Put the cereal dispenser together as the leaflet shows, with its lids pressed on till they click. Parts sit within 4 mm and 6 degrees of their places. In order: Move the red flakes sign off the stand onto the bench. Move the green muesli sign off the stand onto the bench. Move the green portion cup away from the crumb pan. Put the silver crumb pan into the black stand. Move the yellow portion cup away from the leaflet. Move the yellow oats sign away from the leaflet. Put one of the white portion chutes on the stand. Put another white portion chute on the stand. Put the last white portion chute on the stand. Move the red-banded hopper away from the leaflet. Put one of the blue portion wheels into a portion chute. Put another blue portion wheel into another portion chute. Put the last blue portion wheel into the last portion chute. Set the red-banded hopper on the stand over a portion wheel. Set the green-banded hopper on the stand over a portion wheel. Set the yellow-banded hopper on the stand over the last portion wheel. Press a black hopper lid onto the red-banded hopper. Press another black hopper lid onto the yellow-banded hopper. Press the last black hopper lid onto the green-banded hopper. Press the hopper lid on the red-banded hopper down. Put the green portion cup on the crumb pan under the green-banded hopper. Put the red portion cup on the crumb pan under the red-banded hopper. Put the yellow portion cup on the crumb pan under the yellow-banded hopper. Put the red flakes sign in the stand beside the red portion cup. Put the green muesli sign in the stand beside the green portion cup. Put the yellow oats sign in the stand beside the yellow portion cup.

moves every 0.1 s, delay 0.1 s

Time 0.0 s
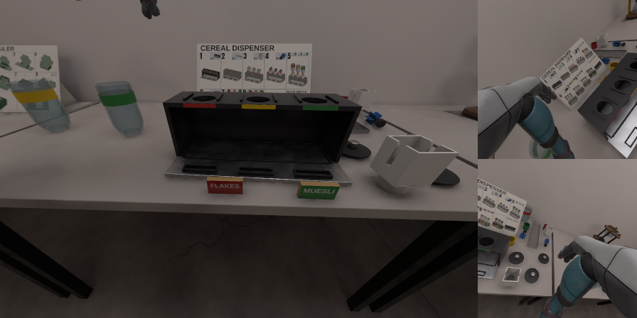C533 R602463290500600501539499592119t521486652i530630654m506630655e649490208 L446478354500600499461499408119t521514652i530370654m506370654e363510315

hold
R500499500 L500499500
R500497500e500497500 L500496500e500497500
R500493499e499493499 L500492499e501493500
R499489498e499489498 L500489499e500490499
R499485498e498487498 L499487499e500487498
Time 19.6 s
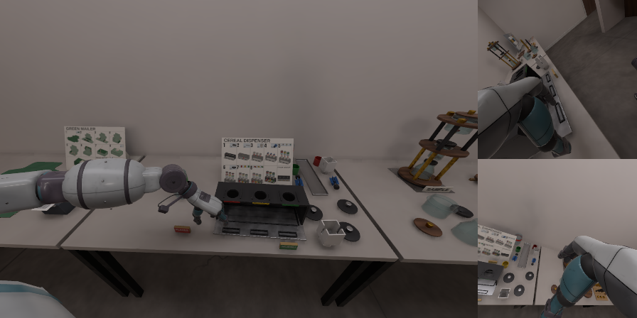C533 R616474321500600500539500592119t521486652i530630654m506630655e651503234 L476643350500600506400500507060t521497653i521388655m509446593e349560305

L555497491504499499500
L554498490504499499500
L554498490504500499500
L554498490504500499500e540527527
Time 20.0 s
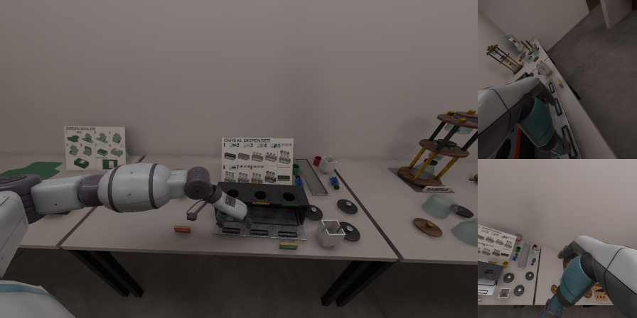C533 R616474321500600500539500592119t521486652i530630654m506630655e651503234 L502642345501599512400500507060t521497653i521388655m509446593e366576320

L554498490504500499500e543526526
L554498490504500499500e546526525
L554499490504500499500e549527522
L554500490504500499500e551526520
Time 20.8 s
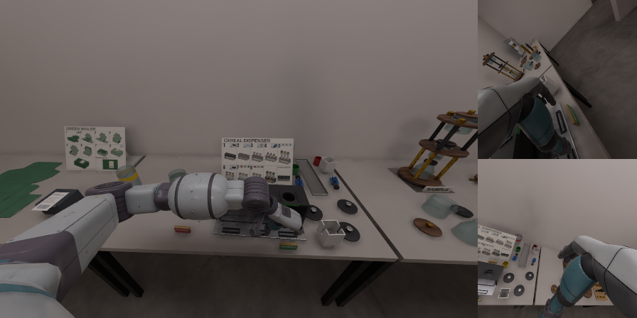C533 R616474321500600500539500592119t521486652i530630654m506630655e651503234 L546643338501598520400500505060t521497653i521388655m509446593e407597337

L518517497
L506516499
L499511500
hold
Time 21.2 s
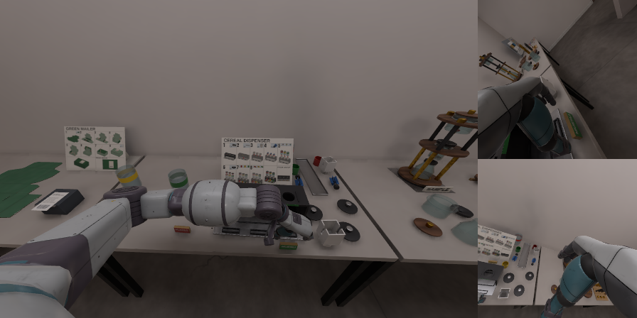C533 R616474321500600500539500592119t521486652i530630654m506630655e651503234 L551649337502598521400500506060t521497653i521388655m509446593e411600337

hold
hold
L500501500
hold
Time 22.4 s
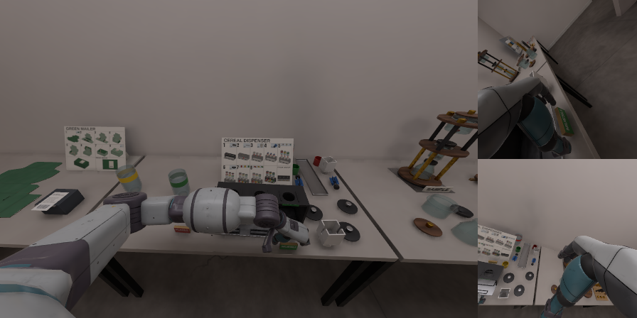C533 R616474321500600500539500592119t521486652i530630654m506630655e651503234 L550659337501598521400500506060t521497653i521388655m509446593e411604334

L500508500
L500503500
hold
hold
Lt500497500i500503500
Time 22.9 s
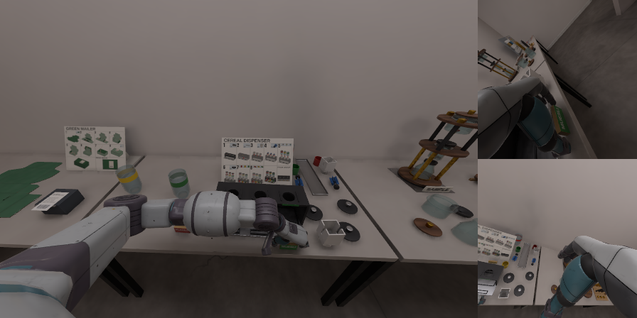C533 R616474321500600500539500592119t521486652i530630654m506630655e651503234 L550662337501598521400500506060t521497653i521388655m509446593e411606333

Lt500495500i500505500
hold
Lt500496500i500505500
Lt500496500i500505500
Lt500496500i500505500
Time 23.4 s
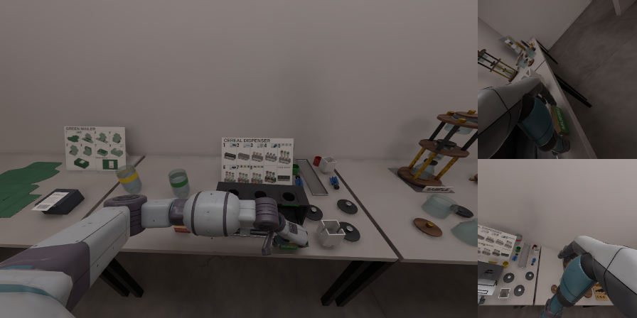C533 R616474321500600500539500592119t521486652i530630654m506630655e651503234 L550662337501598521400500506052t522492653i521394655m509446593e411606333

Lt500496500i500505500
Lt500496500i500505500
Lt500496500i500505500
Lt500501500i500501500
Lt500495500i501505500m500500499
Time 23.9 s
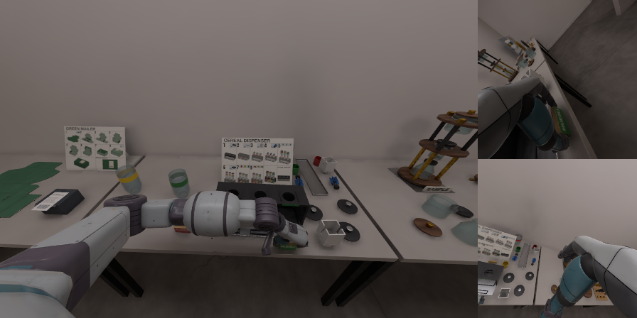C533 R616474321500600500539500592119t521486652i530630654m506630655e651503234 L550662337501598521400500506045t522488653i521400655m509446593e411606333

Lt500489499i501510499m500501496
Lt501485499i502514499
Lm500500496
Lt501484499i502515499m500500496
Lm500500496
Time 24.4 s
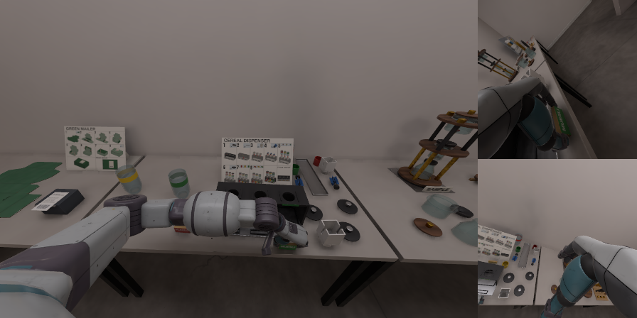C533 R616474321500600500539500592119t521486652i530630654m506630655e651503234 L550662337501598521400500506042t522486653i522401655m509446588e411606333

Lm500500496
Li501515498m500500496
hold
L500494500m500500496
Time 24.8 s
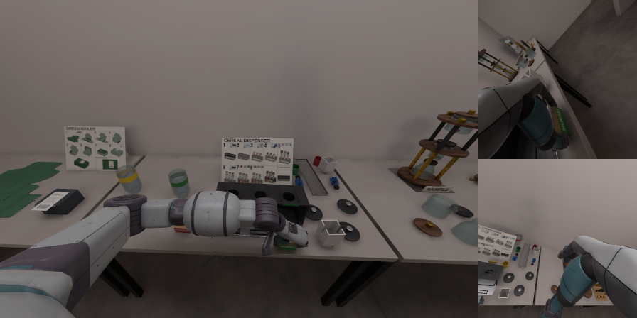C533 R616474321500600500539500592119t521486652i530630654m506630655e651503234 L550662337501598521400500506042t522486653i521401655m509446583e411606333

L500483500
L496469500500501500500e496484509
L489459499500503500500m500498498e490476511
L481454500500504500500e483471510
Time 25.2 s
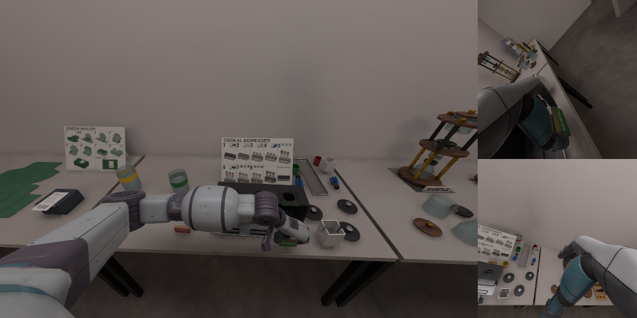C533 R616474321500600500539500592119t521486652i530630654m506630655e651503234 L549652337502598521400500507042t522486653i521401655m509446580e410603334

L473454500499504501500
L468455501498504501500
L465457503
L461462507498500501500
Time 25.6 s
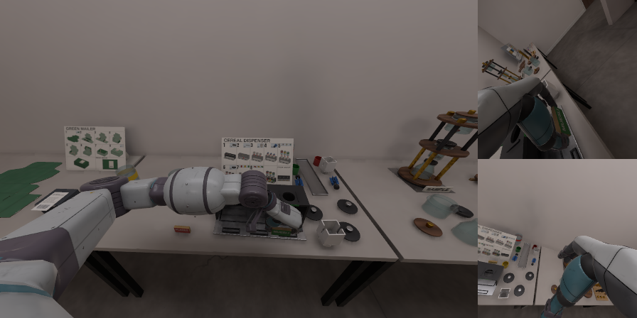C533 R616474321500600500539500592119t521486652i530630654m506630655e651503234 L538633337503598520401500513043t522486653i521401655m509444578e400591337

L458467512498497501500
L455472517498494501500
L454478521497492500500e457471482
L453482524497491500500e457471479
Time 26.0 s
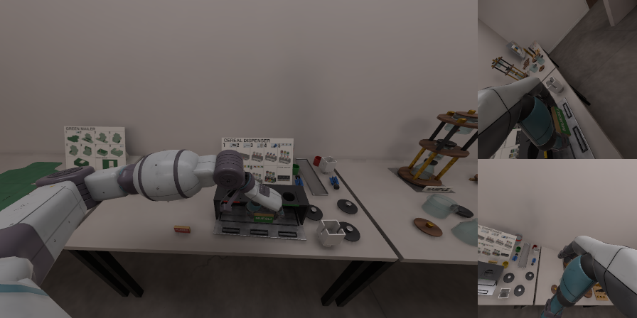C533 R616474321500600500539500592119t521486652i530630654m506630655e651503234 L520620343501598519400500507043t522486653i521401655m509444578e384579333

L453485526498490500500e460473477
L454488528499491500500
L454491529500494500500
L454492530
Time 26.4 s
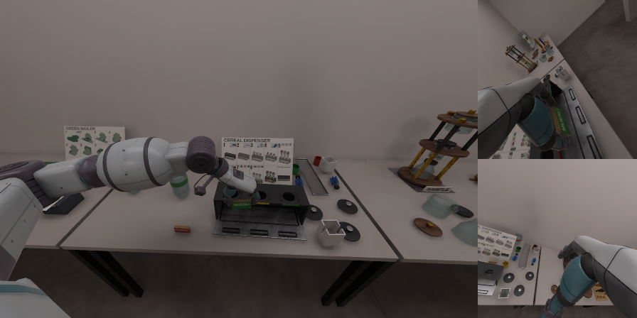C533 R616474321500600500539500592119t521486652i530630654m506630655e651503234 L501614354500599516400501494043t522486653i521401655m509444578e366568323

L454494530501500501500
L454496530502503501500
L454500531502506501500
L455504531502509501500
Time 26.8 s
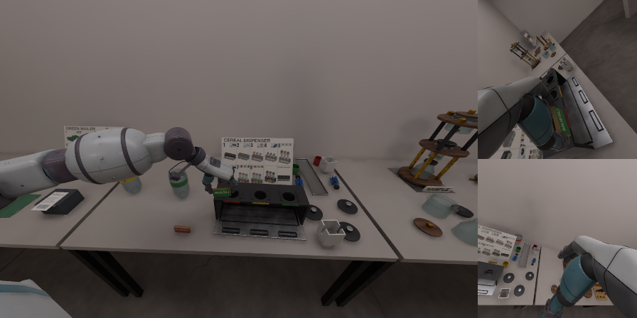C533 R616474321500600500539500592119t521486652i530630654m506630655e651503234 L481612367500598519400501496043t522486653i521401655m509444578e354559313

L456510531502510501500
L459518530502508501500
L463526529e496497494
L469535527500501501500e499501498
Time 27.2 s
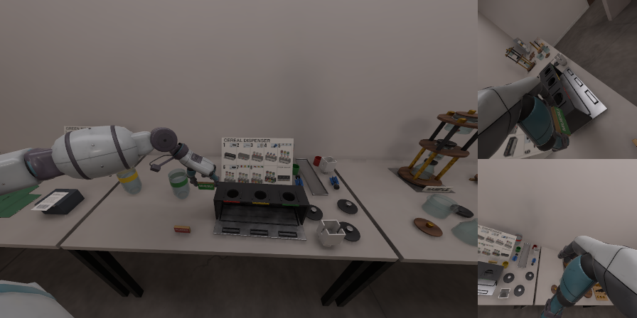C533 R616474321500600500539500592119t521486652i530630654m506630655e651503234 L463617379502598521400500508043t522486653i521401654m509444578e349555306

L476542523
L482548519
L485549517
L488546513
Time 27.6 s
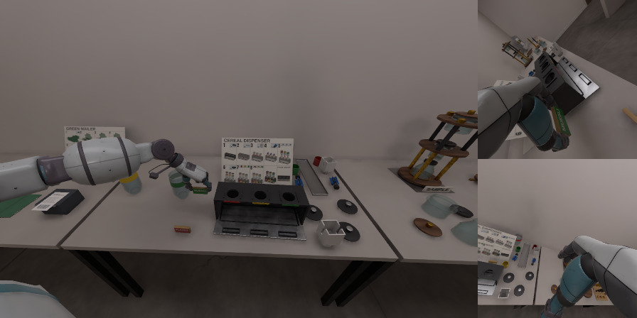C533 R616474321500600500539500592119t521486652i530630654m506630655e651504234 L453636389501598520400500509043t522486653i521401654m509444578e349558306

L492542508
L496534504
L499526501
L499515501
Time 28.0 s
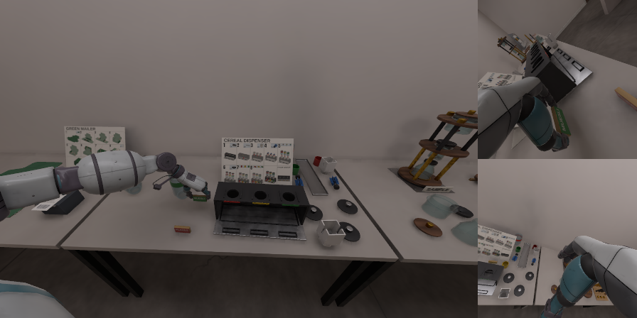C533 R616474321500600500539500592119t521486652i530630654m506630655e651503234 L450653392501598521400499509043t522486653i521401654m509444578e352566308

L500506500
hold
hold
L500500500
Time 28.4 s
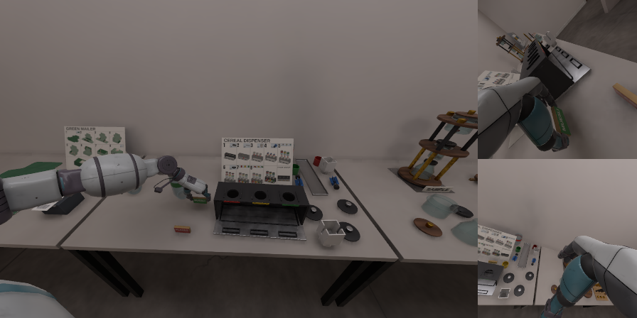C533 R616474321500600500539500592119t521486652i530630654m506630655e651503234 L450655392501598521400499508043t522486653i521401654m509444578e352566308

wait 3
L501509500e502500503
L502516501501500500500
L502515501
L500508500
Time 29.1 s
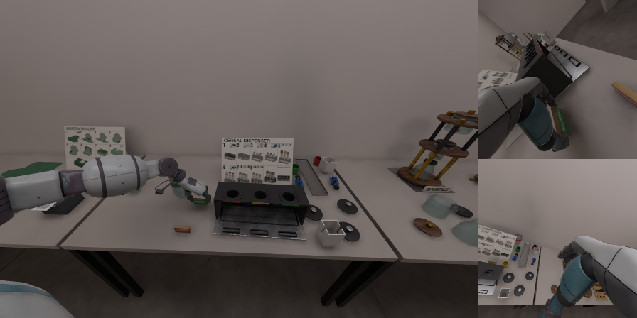C533 R616474321500600500539500592119t521486652i530630654m506630655e651503234 L451659392501598522400499509043t522486653i521401654m509444578e353567309

L499505499
L500504500
L500504500
L500503500
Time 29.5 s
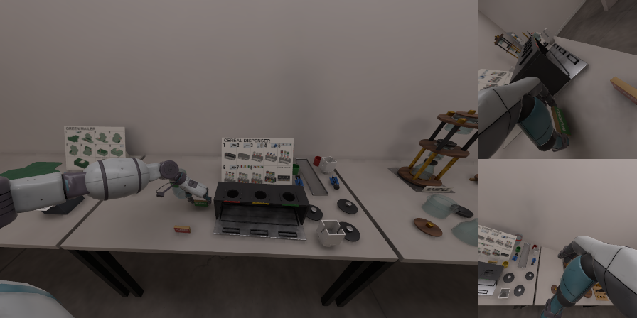C533 R616474321500600500539500592119t521486652i530630654m506630655e651503234 L451661392501598522400499508043t522486653i521401654m509444578e354568309

hold
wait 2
L500502500
L500503500
hold
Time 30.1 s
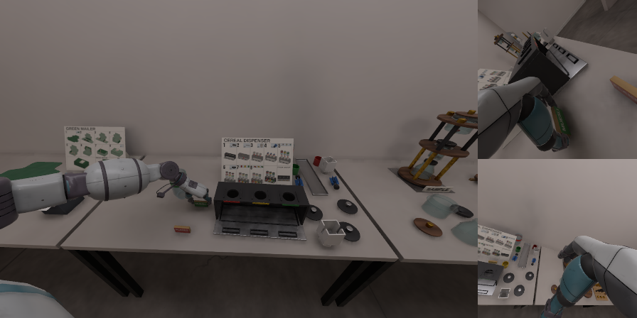C533 R616474321500600500539500592119t521486652i530630654m506630655e651503234 L450662392501598522400499508043t522486653i521402654m509444578e354568309

hold
Lt500488499i502511499
Lt500496500i501504500
Lt500501500i500499500
hold
Lt500501500i500499500
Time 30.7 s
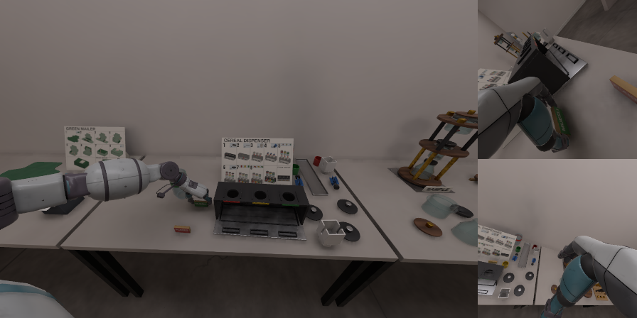C533 R616474321500600500539500592119t521486652i530630654m506630655e651503234 L450662392501598522400499508046t521488653i521400654m509444578e354568309

hold
Lt500503500i500497500
Lt500507500i500492500m500501504
Lt500509500i500489500m500502508
Lm500502509
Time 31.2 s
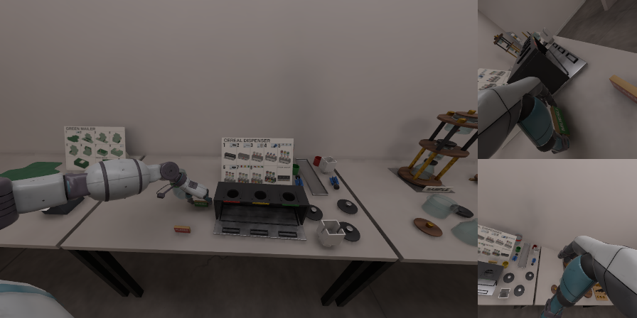C533 R616474321500600500539500592119t521486652i530630654m506630655e651503234 L450662392501598522400499508053t521493653i521394654m509445580e354569309

Lt500503500m500501509
Lm500500506
Lm500499504
Lt500499500m500499502
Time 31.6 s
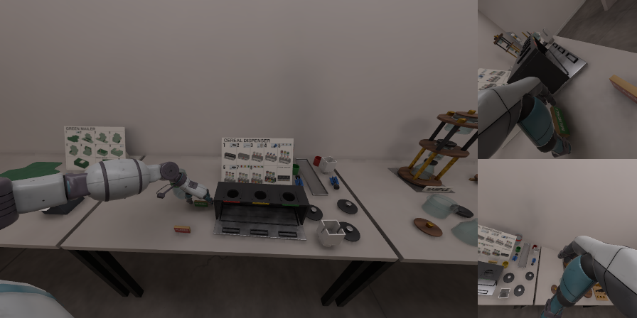C533 R616474321500600500539500592119t521486652i530630654m506630655e651503234 L450663392501598522400499508060t521497653i521388654m509446590e354569309

hold
Lm500500501
hold
L500499500
L500490500
L500479500
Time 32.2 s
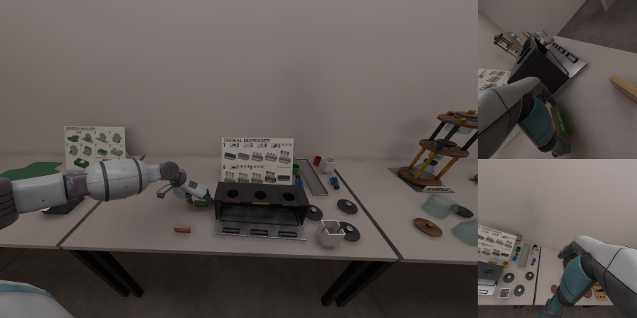C533 R616474321500600500539500592119t521486652i530630654m506630655e651503233 L451661392501598522400499508060t521497653i521388654m509446593e354568309

L499468497
L497462492
L492466481
L487476470
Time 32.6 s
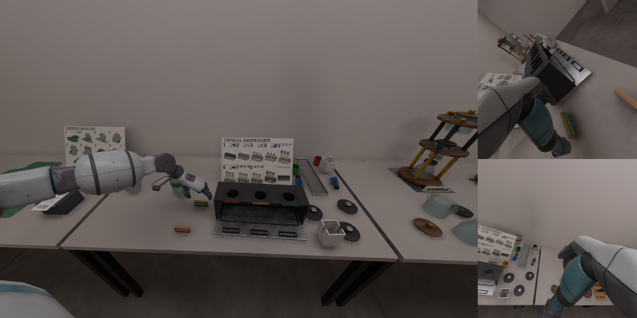C533 R616474321500600500539500592119t521486652i530630654m506630655e651503233 L450648390501597522400499508060t521497653i521388654m509446593e351563307

L485487467
L486493470
L490497477
L493498484
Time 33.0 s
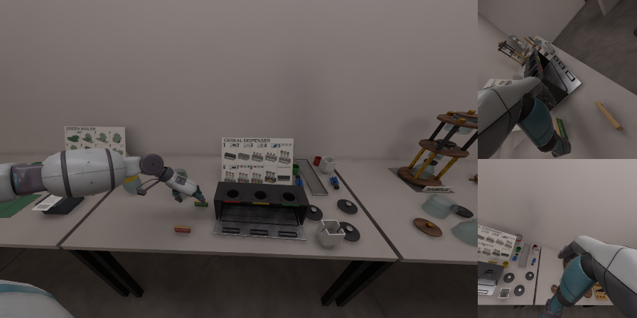C533 R616474321500600500539500592119t521486652i530630654m506630655e651503234 L444643377501597522400499508060t521497653i521388654m509446593e343553298

L497500492
L499500497
hold
hold
hold
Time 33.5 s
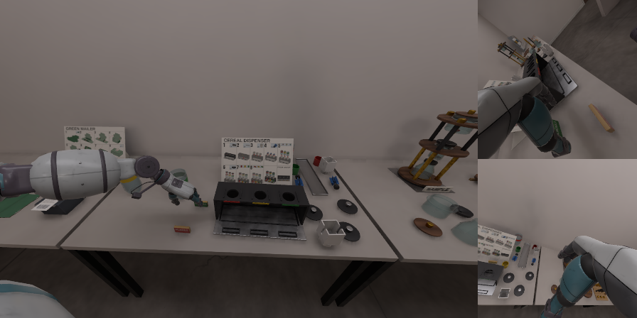C533 R616474321500600500539500592119t521486652i530630654m506630655e651503234 L443642374501598522400499508060t521497653i521388654m509446593e341549295

B500498503
B501495507
B503491512
B504487517
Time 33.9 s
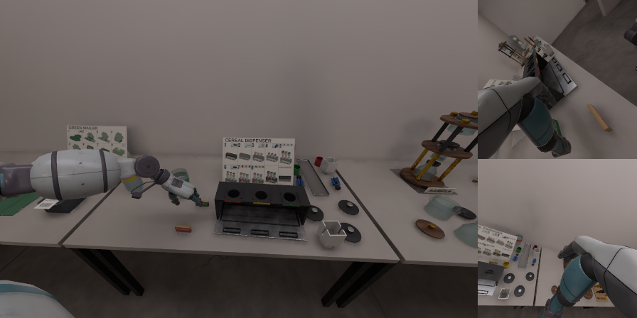C533 R616474321500600500539499592119t521486652i530630654m506630655e651503233 L443642374501598522400499508060t521497653i521388654m509446593e342549296

B504484523
B505480528
B506477532
B507474536
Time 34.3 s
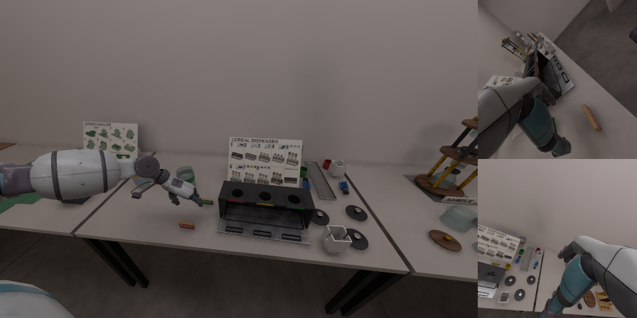C533 R616474321500600500539500592119t521486652i530630654m506630655e650503232 L443642374501598522400499508060t521497653i521388654m509446593e341549297

B508472540
B509469543
B510467546
B510465549
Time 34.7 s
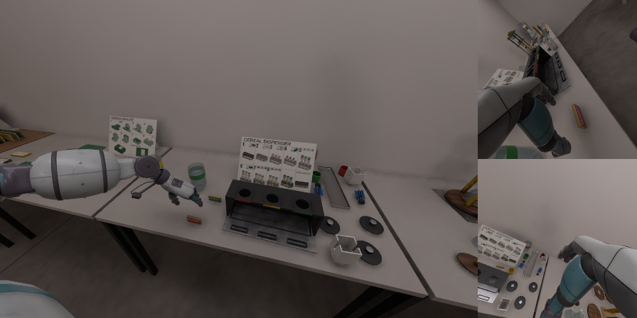C533 R616474321500600500539500592119t521486652i530630654m506630655e651503234 L443642374501598522400499508060t521497653i521388654m509446593e341549295

B511464552
B511462553
B512461554
B512461555
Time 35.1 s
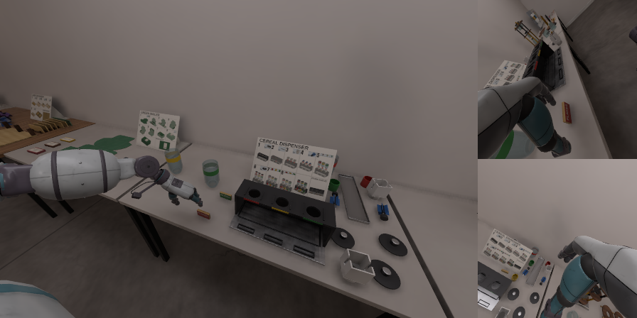C533 R616474321500600500539500592119t521486652i530630654m506630655e651503234 L443642374501598522400499508060t521497653i521388654m509446593e341549295

B512461556
B512461556
B511461555
B511462553
